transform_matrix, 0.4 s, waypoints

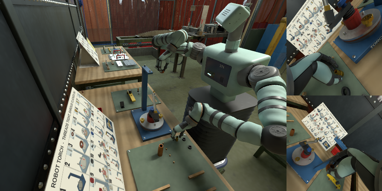R 419 -111 316, 0 -2 -100, 100 6 0, 11, tips 13 29 104, 21 51 105, 5 53 105. L 433 167 28, 0 0 -100, -100 -1 0, 23, tips 13 -22 105, 20 -57 105, 5 -57 105. Base. Camera 781 569 624, -28 -79 -55, -95 32 1
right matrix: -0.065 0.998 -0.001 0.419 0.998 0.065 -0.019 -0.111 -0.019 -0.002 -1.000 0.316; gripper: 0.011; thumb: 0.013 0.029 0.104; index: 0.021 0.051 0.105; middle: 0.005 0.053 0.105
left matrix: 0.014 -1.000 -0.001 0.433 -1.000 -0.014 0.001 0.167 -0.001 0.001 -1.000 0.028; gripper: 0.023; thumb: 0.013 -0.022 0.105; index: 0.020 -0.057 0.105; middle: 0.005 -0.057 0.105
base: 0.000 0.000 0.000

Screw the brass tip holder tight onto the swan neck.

right matrix: -0.086 0.996 -0.003 0.458 0.996 0.086 -0.020 -0.028 -0.019 -0.005 -1.000 0.306; gripper: 0.000; thumb: 0.013 0.048 0.096; index: 0.019 0.042 0.102; middle: 0.005 0.041 0.100
left matrix: 0.014 -1.000 0.000 0.433 -1.000 -0.014 0.000 0.167 0.000 0.000 -1.000 0.028; thumb: 0.013 -0.021 0.104; middle: 0.005 -0.058 0.105
